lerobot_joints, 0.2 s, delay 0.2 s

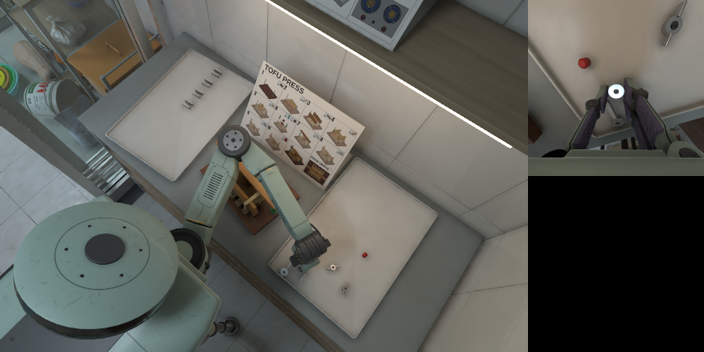R joints -22 106 87 133 76 81 -87, 465 -249 23, 0 0 -100, -40 -92 0, 25. Torso joints 615. Base. Camera 234 -267 1212, 31 24 -92, 63 -77 1
{"j1.pos": -22.1, "j2.pos": 106.2, "j3.pos": 86.9, "j4.pos": 133.4, "j5.pos": 76.1, "j6.pos": 81.1, "j7.pos": -87.1, "grip.pos": 21, "t1.pos": 615.4, "forward.pos": 0.0, "left.pos": 0.0, "turn_left.pos": 0.0}

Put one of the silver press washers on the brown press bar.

{"j1.pos": -22.3, "j2.pos": 106.1, "j3.pos": 87.2, "j4.pos": 133.5, "j5.pos": 76.4, "j6.pos": 80.9, "j7.pos": -87.0, "grip.pos": 14, "t1.pos": 615.2, "forward.pos": 0.1, "left.pos": 0.0, "turn_left.pos": 0.0}
